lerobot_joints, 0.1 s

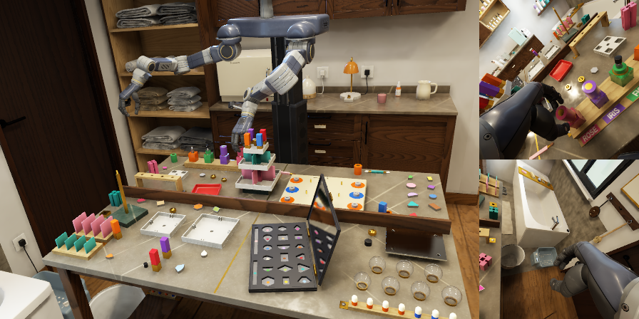R joints 65 77 -76 82 54 -70 35, 585 -420 272, 1 0 -100, 94 -34 1, 26, tips 15 26 124, 23 67 126, 6 67 125, -10 40 66, -22 39 60. L joints 16 78 -127 116 28 -88 128, 374 65 110, 4 3 -100, -98 -17 -5, 40, tips 14 -18 124, 24 -74 125, 6 -73 125, -10 -42 58, -22 -40 53. Torso joints 716. Base. Camera 1541 1138 752, -67 -62 -40, -65 76 -9
{"right_j1.pos": 64.8, "right_j2.pos": 77.3, "right_j3.pos": -76.4, "right_j4.pos": 81.5, "right_j5.pos": 54.1, "right_j6.pos": -69.5, "right_j7.pos": 35.2, "right_grip.pos": 27, "right_thumb_x.pos": 14.6, "right_thumb_y.pos": 26.1, "right_thumb_z.pos": 124.5, "right_index_x.pos": 23.5, "right_index_y.pos": 66.8, "right_index_z.pos": 125.6, "right_middle_x.pos": 6.3, "right_middle_y.pos": 67.4, "right_middle_z.pos": 125.3, "right_ring_x.pos": -10.2, "right_ring_y.pos": 40.3, "right_ring_z.pos": 66.0, "right_little_x.pos": -21.5, "right_little_y.pos": 38.6, "right_little_z.pos": 59.6, "left_j1.pos": 15.6, "left_j2.pos": 78.1, "left_j3.pos": -126.7, "left_j4.pos": 115.5, "left_j5.pos": 27.9, "left_j6.pos": -88.2, "left_j7.pos": 128.4, "left_grip.pos": 42, "left_thumb_x.pos": 14.5, "left_thumb_y.pos": -18.2, "left_thumb_z.pos": 124.4, "left_index_x.pos": 24.0, "left_index_y.pos": -73.9, "left_index_z.pos": 125.0, "left_middle_x.pos": 6.2, "left_middle_y.pos": -73.3, "left_middle_z.pos": 125.3, "left_ring_x.pos": -10.2, "left_ring_y.pos": -41.7, "left_ring_z.pos": 58.4, "left_little_x.pos": -22.1, "left_little_y.pos": -40.4, "left_little_z.pos": 53.4, "t1.pos": 715.5, "forward.pos": 0.0, "left.pos": 0.0, "turn_left.pos": 0.0}

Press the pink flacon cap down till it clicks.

{"right_j1.pos": 64.8, "right_j2.pos": 77.3, "right_j3.pos": -76.4, "right_j4.pos": 81.5, "right_j5.pos": 54.1, "right_j6.pos": -69.5, "right_j7.pos": 35.2, "right_grip.pos": 27, "right_thumb_x.pos": 14.8, "right_thumb_y.pos": 26.8, "right_thumb_z.pos": 124.5, "right_index_x.pos": 23.5, "right_index_y.pos": 66.8, "right_index_z.pos": 125.6, "right_middle_x.pos": 6.2, "right_middle_y.pos": 67.0, "right_middle_z.pos": 125.3, "right_ring_x.pos": -10.3, "right_ring_y.pos": 41.0, "right_ring_z.pos": 65.2, "right_little_x.pos": -21.3, "right_little_y.pos": 38.6, "right_little_z.pos": 59.6, "left_j1.pos": 15.6, "left_j2.pos": 78.1, "left_j3.pos": -126.7, "left_j4.pos": 115.5, "left_j5.pos": 27.9, "left_j6.pos": -88.2, "left_j7.pos": 128.4, "left_grip.pos": 44, "left_thumb_x.pos": 14.5, "left_thumb_y.pos": -18.5, "left_thumb_z.pos": 124.5, "left_index_x.pos": 24.0, "left_index_y.pos": -75.5, "left_index_z.pos": 124.9, "left_middle_x.pos": 6.2, "left_middle_y.pos": -75.5, "left_middle_z.pos": 125.3, "left_ring_x.pos": -10.2, "left_ring_y.pos": -41.7, "left_ring_z.pos": 62.4, "left_little_x.pos": -21.1, "left_little_y.pos": -40.4, "left_little_z.pos": 56.4, "t1.pos": 715.6, "forward.pos": 0.0, "left.pos": 0.0, "turn_left.pos": 0.0}
